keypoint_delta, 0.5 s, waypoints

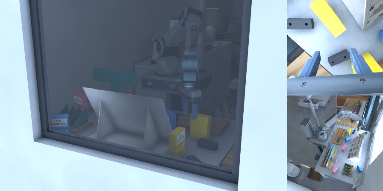R 196 540 1505, 2 100 1, -44 0 90, 60. Base. Camera 1507, 0 29 96, 100 1 0

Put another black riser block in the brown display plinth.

R489541440477496478599497486 B500500500
